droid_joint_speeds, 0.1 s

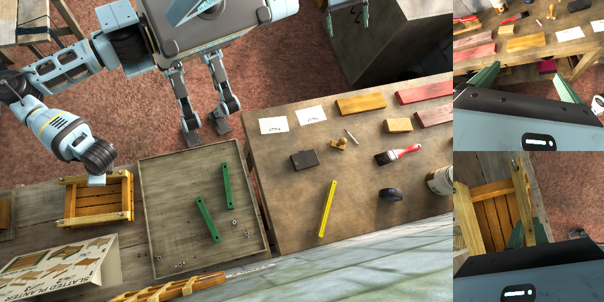R joints 138 88 -108 122 -107 107 140, 361 -525 88, -14 -41 -90, -95 32 0, 21. L joints -6 29 91 137 98 -88 133, 255 520 183, 81 -11 -58, -39 -84 -39, 110. Torso joints 313. Base. Camera 730 -250 964, -28 17 -94, 44 90 3

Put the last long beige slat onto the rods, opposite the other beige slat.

[-0.09, -0.01, -0.04, -0.05, -0.07, -0.12, 0.01, 1.00, 0.00, 0.00, 0.00, 0.00, 0.00, 0.00, 0.00, 0.00, 0.000, 0.000, 0.000, 0.00]
